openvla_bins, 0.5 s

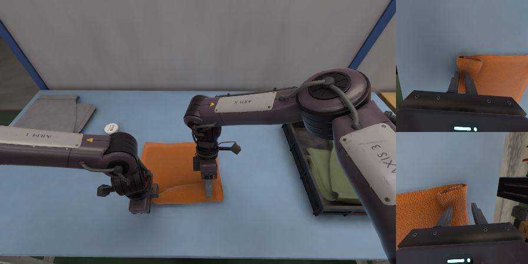R 32 186 641, 2 94 35, 5 35 -94, 45. L -158 217 626, -1 53 85, -4 -85 53, 14. Base. Head 0 49. Camera 647, 0 -66 -75

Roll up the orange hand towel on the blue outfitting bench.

129 135 128 172 127 129 97 128 128 128 128 128 128 27 128 128 128 128 128
